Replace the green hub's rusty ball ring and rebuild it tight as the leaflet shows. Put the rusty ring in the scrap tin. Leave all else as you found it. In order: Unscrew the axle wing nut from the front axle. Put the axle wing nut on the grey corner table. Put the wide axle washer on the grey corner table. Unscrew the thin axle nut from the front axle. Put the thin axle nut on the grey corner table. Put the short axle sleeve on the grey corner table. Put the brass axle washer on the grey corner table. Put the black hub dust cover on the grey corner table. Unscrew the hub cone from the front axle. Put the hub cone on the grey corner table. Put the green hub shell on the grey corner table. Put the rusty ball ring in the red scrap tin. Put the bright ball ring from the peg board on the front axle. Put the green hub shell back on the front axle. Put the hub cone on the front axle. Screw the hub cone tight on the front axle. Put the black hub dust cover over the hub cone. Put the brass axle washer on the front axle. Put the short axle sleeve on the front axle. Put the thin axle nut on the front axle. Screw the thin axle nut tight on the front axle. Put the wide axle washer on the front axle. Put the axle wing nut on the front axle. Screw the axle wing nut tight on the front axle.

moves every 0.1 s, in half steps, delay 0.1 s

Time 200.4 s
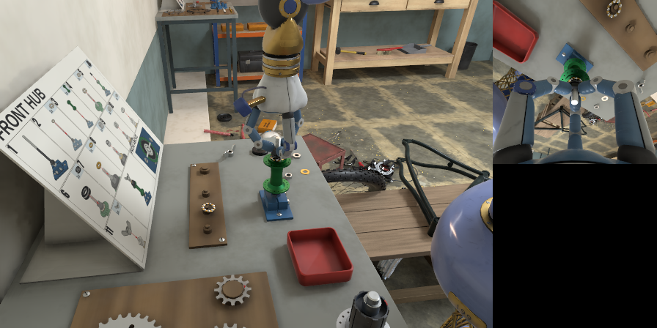C532 R513580392500600500463500593012t500486632i512507632m489507632e587485401

R501502497499374498500
R501502497497374499500
R501502497497376499500
R501502497498374501500
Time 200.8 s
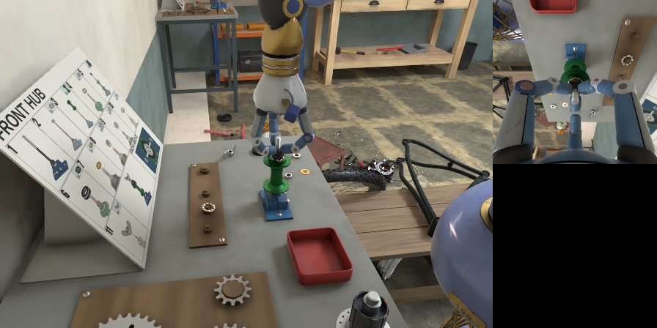C532 R513580392500600500404500529011t500486632i512507632m489507632e588493411

R501502497500376500500e499550539
R501502497500374500500
R501502497499376498500
R501502497499374498500
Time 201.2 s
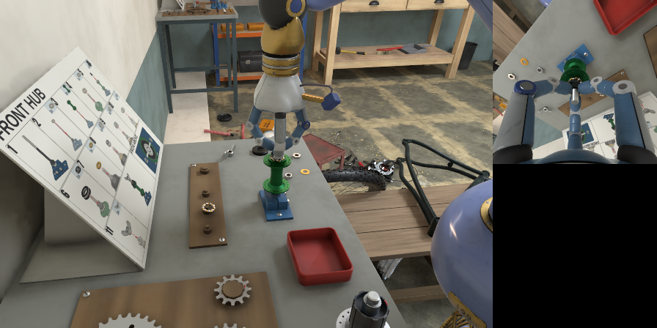C532 R513579392499600500418500443011t500486632i512507633m489507632e589503419

R501502497499374498500e494548526
R501502497500374500500
R501502497500374500500
R501502497500376500500i491496494
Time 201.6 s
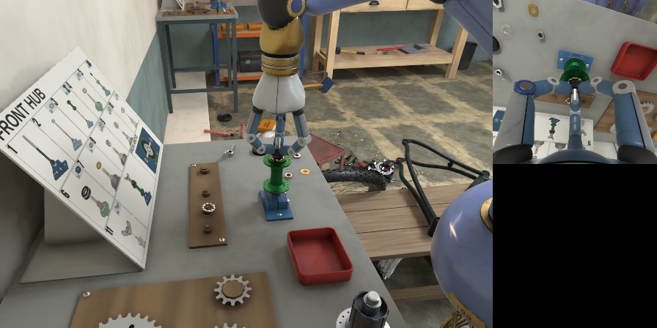C532 R513579392500600500493500400011t500486632i512507632m489507632e587512424

R501502497499374498500e495520509
R501502497499374498500
R501502497499374498500e500498500
R501502497498376501500
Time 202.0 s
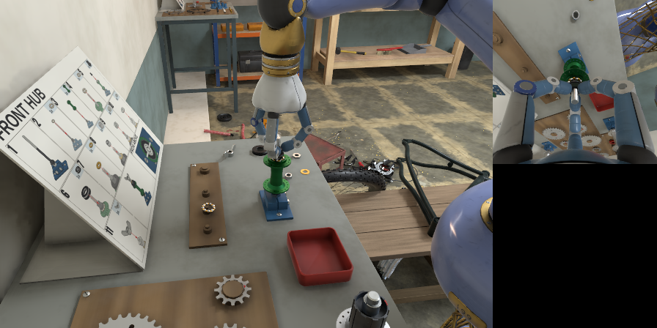C532 R513579392500600500574500432011t500486632i512507632m489507632e586517426

R501502497498404501500t500503498i495498497m504498497
R499502498500454500500t500500501i499500500m499500500
R499502498500516500500t500499500i501501500
R501502497500574500500t500498500i502501500m498501500
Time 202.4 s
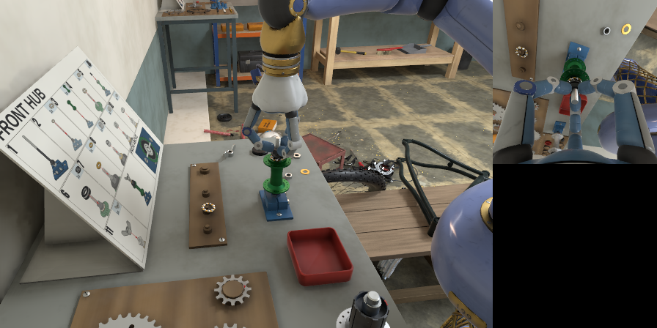C532 R513579392500600500600500491012t500486632i512507633m489507632e586519427

R502502499500612500500t500497500m498501500
R500502500502624499500t500497500i502501500m497502500e503460481
R500500500502624499500t500493500i505504499m494503500
R500498500500624500500t500493500i505503500m495503501
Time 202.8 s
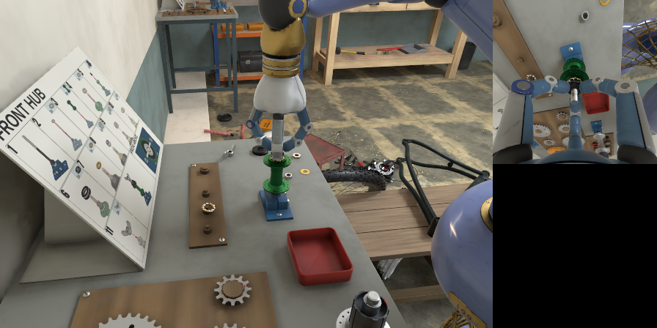C532 R513580392500600500572500430018t500482632i515508633m487508632e587512424

R500498500500624500500t500496500i503502500m496502501
R501500502500624500500t500500501e505460474
R500500500500626500500t500502500
R500498500500624500500
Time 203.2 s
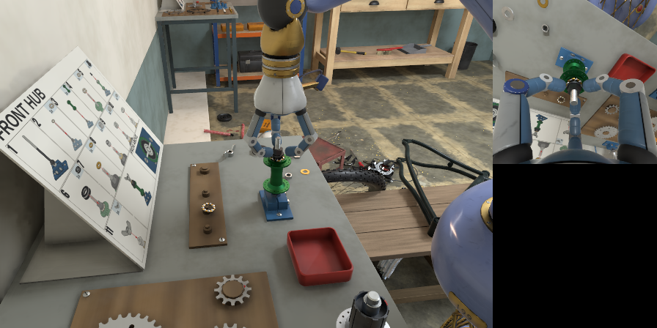C532 R513580392500600500491500400028t500477632i519511632m482511633e588503419

R500498500500622500500
R501498502500624500500
R501498502502626499500
R500498500502624499500
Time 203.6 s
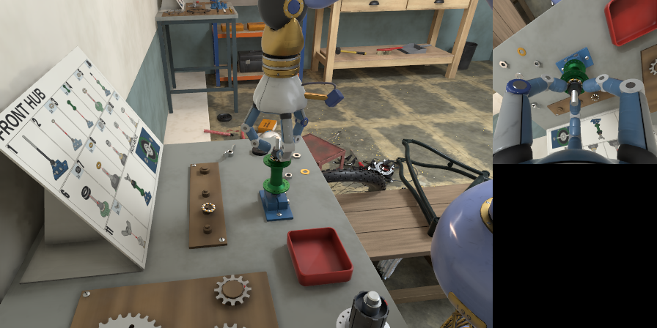C532 R513580392500600500417500445027t500478632i519511632m481511633e588493411

R498500501501622502500
R500498500501626502500
R501498502500626500500
R500498500500624500500
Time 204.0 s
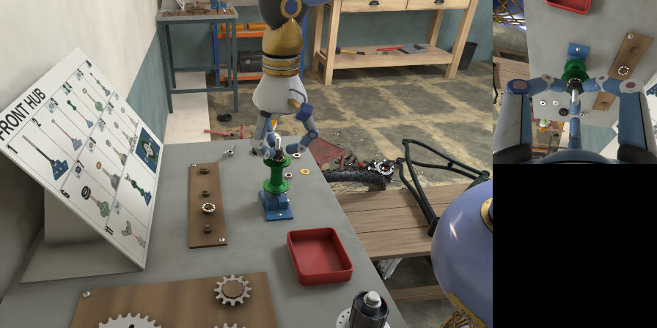C532 R513580392500600500405500530027t500478632i519511632m481511633e587485401

R501500502500624500500
R500500500502624499500
R500498500502624499500
R500498500501624502500e496486476
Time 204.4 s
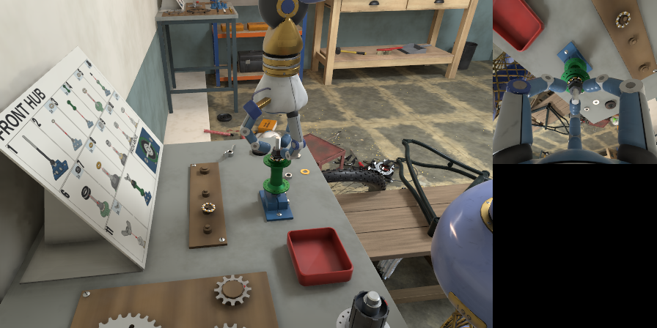C532 R513580392500600500464500593027t500478632i519511632m481511633e585480393

R500498500501622502500t500505500i496498500m504497500e501494493
R501500502500624500500e501500502
R500500500502596499500i496498500m504497500
R500500500502550499500t500504500i496497500m505497500e500500500
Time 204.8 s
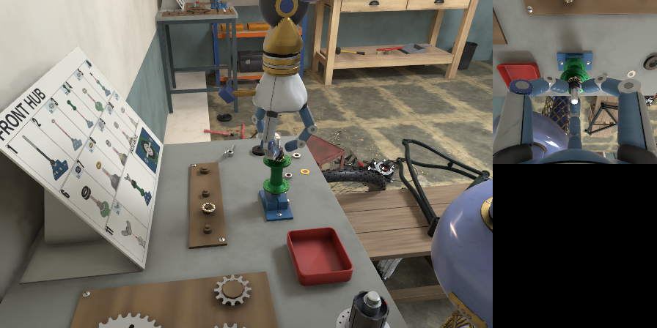C532 R513580392500600500550500587021t500482632i516510633m484509633e585478390

R499500498500514500500i496497500m505498500
R501500502t500504500i496497500m505498500
Rt500498500i495498500m500500499
R500500500500472500500t500501498i497499497m504498497
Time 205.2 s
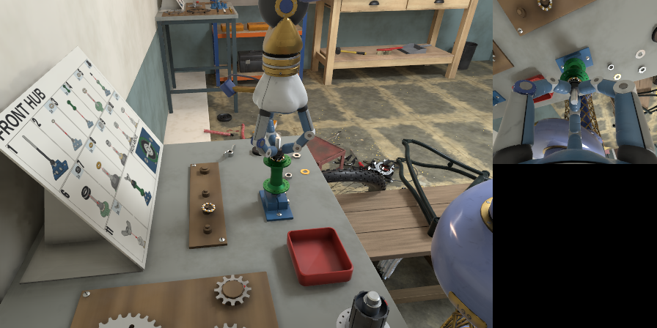C532 R513580392500600500568500573013t500485633i513507633m488507633e585479390

R500502500500424500500t500504497i494497495m507496495
R500502500500390500500t500507496i493496494m509495494
R501500497500378500500i492495494m509495494
R499500498498376501500
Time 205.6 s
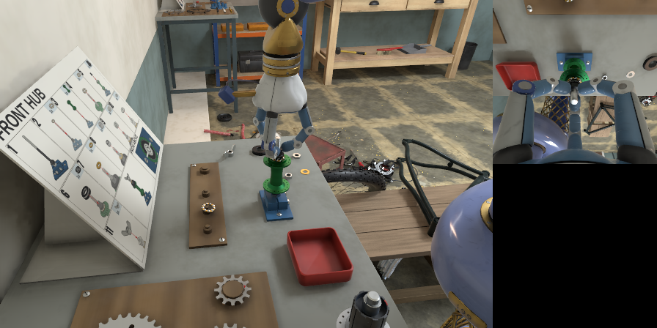C532 R513580392500600500529500596012t500485632i512507632m489507632e586481394

R501500497497374499500
R501500497499374498500m507494495
R501502497500374500500
R501502497498376501500
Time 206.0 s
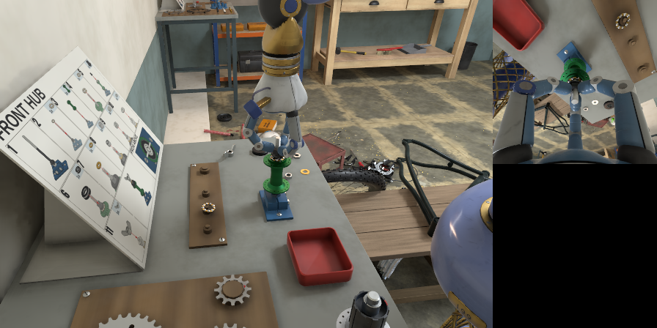C532 R513579392500600500443500582011t500486632i513507632m490507632e588487404

R501502497497376499500
R501502497499376498500
R501502497500376500500
R503502497500374500500
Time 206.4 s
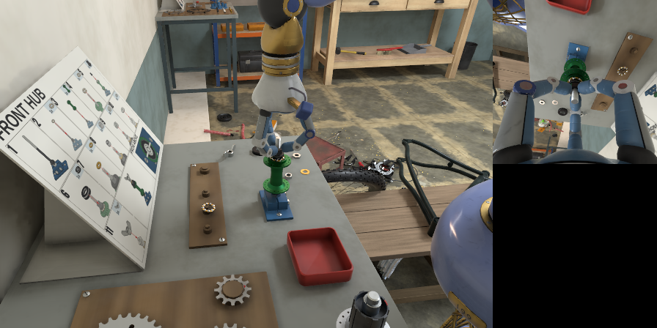C532 R513579392500600500400500507011t500486632i512507632m489507632e588495413

R503502497499374498500
R503502497499376498500i491495493m507493494
R501502497499376498500e496552532
R501502497500374500500
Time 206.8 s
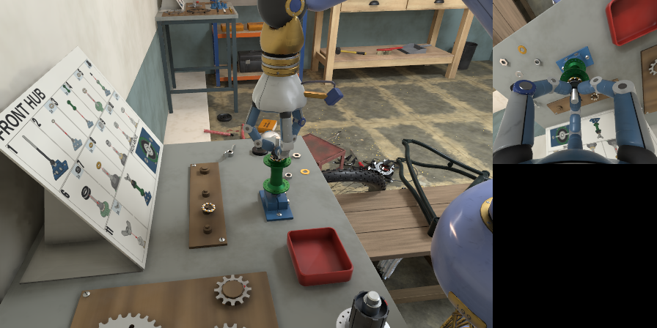C532 R513579392500600500432500426011t500486632i512507632m489507632e588504419

R501502497500374500500
R501502497499376498500
R502502499499376498500e491546521
R502502499497374499500e496526512
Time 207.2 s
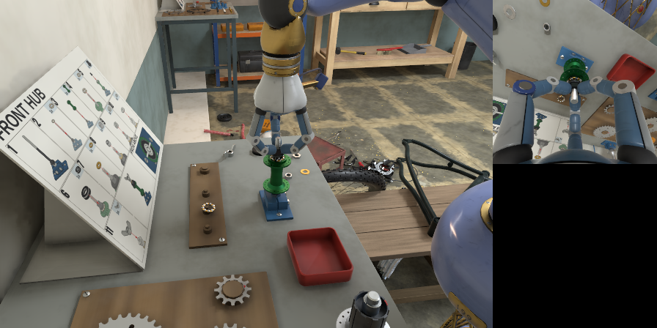C532 R513579392500600500515500401011t500485632i512506632m489507632e587513424

R502502499498376501500
R499502498500376500500e499498498
R499502498500374500500
R499502498500402500500t500503499i495498497m503496497
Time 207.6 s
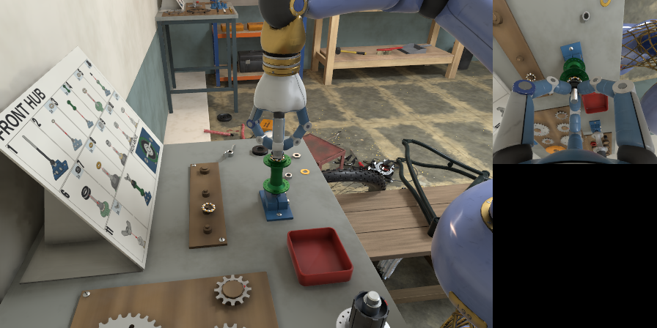C532 R513579392500600500586500450011t500485631i512506632m489507632e587517426

Rt500499500i499500500m500500501
R499502498500516500500i501500500m499500500
R499502498500576500500t500498500i502501500m498501500
R499502498500612500500t500497500i502501500
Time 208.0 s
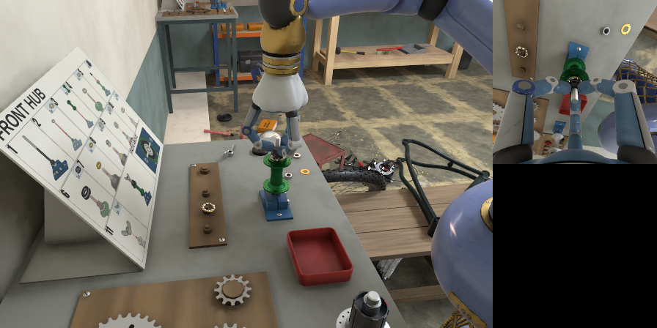C532 R513579392500600500599500485013t500484631i513506632m489507633e587518427

R500502500500622500500t500497500i502502500m497501500
R500500500502626499500t500494501i505504500m493504500
R500498500502624499500t500495501i505505500e504458477
R500498500500626500500t500497501i503503501
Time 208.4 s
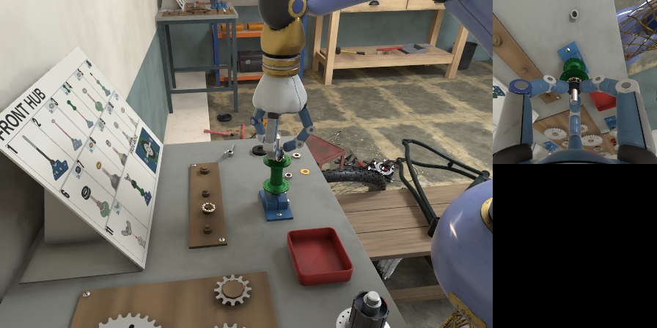C532 R513580392500600500555500417020t500481632i516508632m485509632e588509423

R501500502500624500500m498501500
R501500502500626500500
R500498500500624500500t500501500
R500498500500624500500
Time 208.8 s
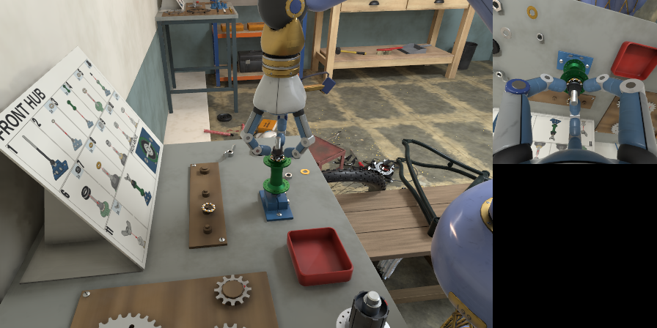C532 R513580392500600500469500405029t500477633i519511633m481511632e588500417

R500498500500622500500
R500500500500624500500
R500498500502622499500
R501498502502624499500
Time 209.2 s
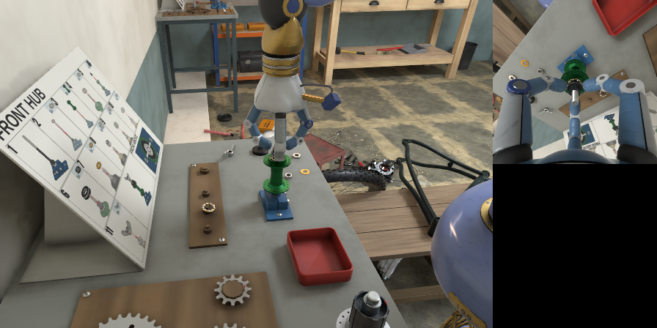C532 R513580392500600500407500464028t500478633i519511633m481511632e588491408

R500498500501624502500
R501500502501626502500
R500498500500624500500
R498498501500624500500
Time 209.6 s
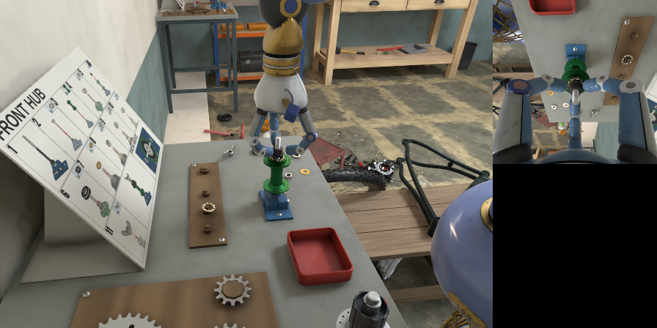C532 R513580392500600500414500551028t500478633i519511633m481511632e587483399

R500498500500622500500
R501500502502624499500
R500500500502624499500e496490480
R500498500503624501500t500505500i495497500m504498500e500496496
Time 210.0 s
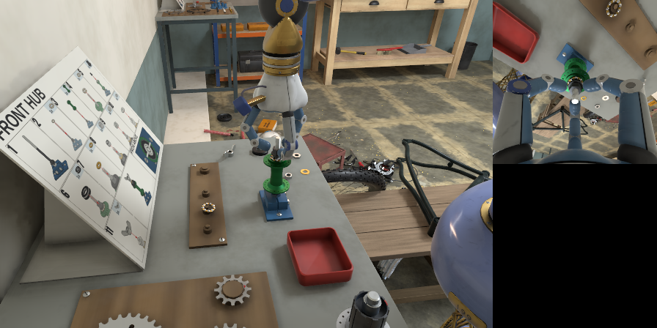C532 R513580392500600500485500599028t500478633i519511633m481511632e585479391

R501500502501622502500e503500503
R500500500500596500500m504498500e502502506
R499500498500550500500t500504500i495497499m504497500
Ri495497500m504497500
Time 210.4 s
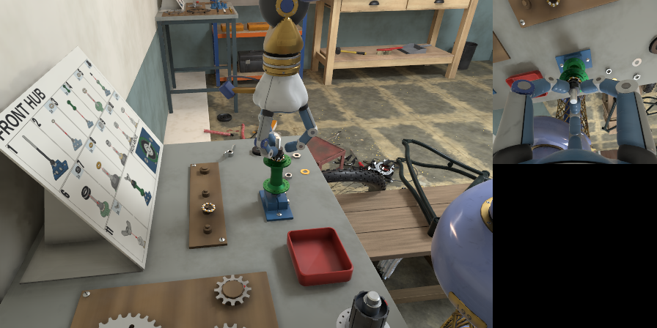C532 R513579392500600500563500578019t500483633i515509633m484510632e585479390

Rt500501500i495497500m504497500
Rt500498500i500500499m504498500
R502500499500474500500t500501499i498499498m501500499
R502502499500430500500t500504497i495497496m504498497
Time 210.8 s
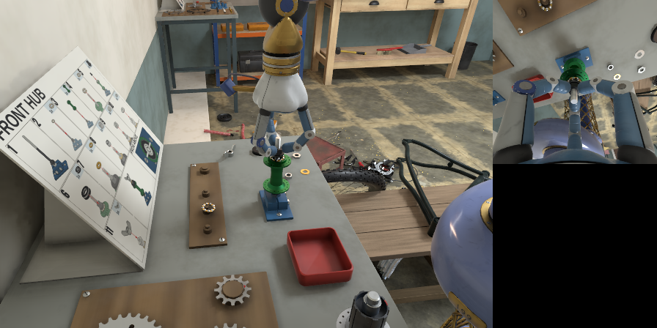C532 R513579392500600500568500573014t500484633i512507634m487507633e585479390

R500502500500396500500t500507497i491495495m506497495
R500500500499384498500t500507496i489494493m508495494
R500500500499380498500
R500502500497380499500
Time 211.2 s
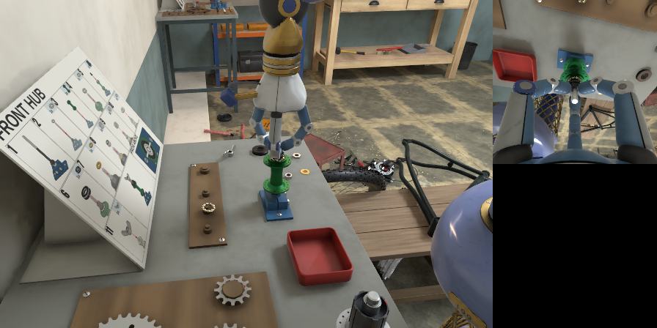C532 R513579392500600500511500599012t500485632i512507633m489507632e586482397

R501502497498382501500
R501502497498382501500
R501502497500382500500
R501502497499380498500
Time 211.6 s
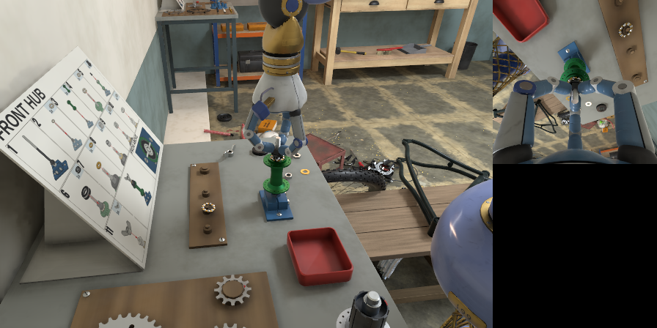C532 R513579392500600500433500574012t500486632i512507633m489507632e588488406

R501502497499382498500
R501502497499384498500
R501502497498382501500e501546539
R501502497498380501500
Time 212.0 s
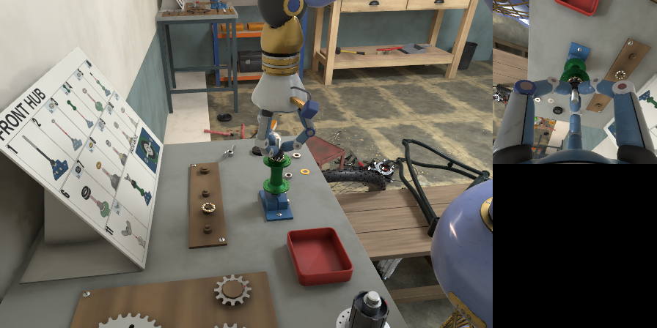C532 R513579392500600500400500498011t500486632i512507633m489507632e588496414

R501502497500382500500
R501502497500382500500e495548530
R501502497499382498500
R501502497499382498500
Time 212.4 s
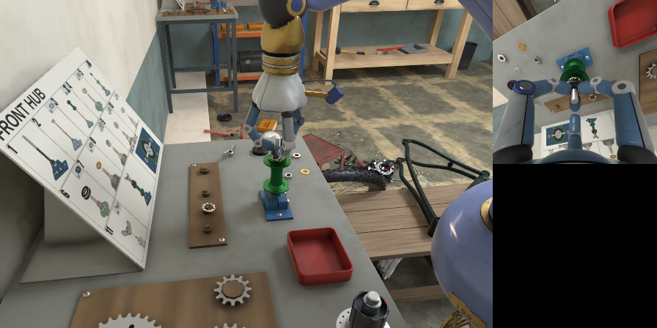C532 R513579392499600500436500423011t500486632i511507633m488507632e588506421

R501502497500380500500
R501502497500382500500i489495492m508495495e493544520
R501502497500382500500
R499502498499382498500e496514506
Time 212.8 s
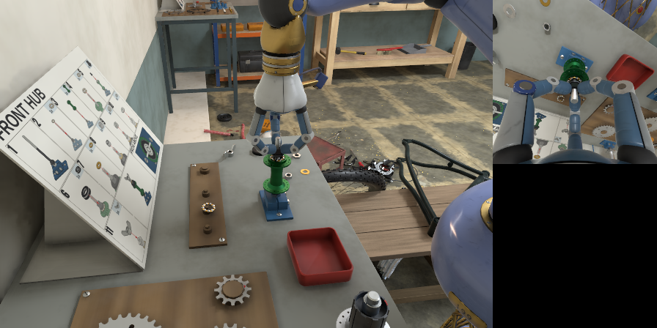C532 R513579392500600500515500401011t500485632i511507633m488507632e587514425

R499502498499382498500e498502501
R499502498500380500500e501494497
R499502498498408501500t500503499i494498496m504498498
Rt500500501i499500500m500499500
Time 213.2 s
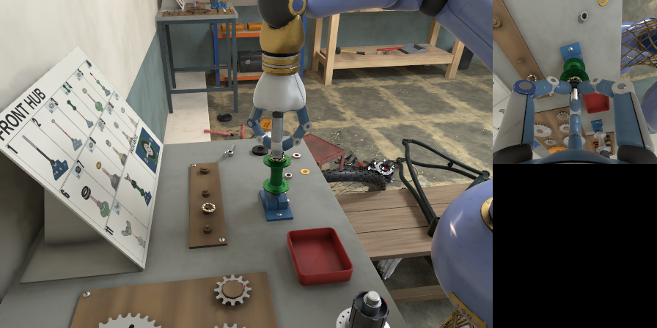C532 R513579392500600500585500447011t500486632i512506633m489507632e587516426

R499502498500518500500t500499500i501501500m499500500
R499502498502576499500t500498500i501501500m498501500
R500502500502610499500t500497500i501501500m497501500
R500502500500622500500t500497500i502501500m497502500
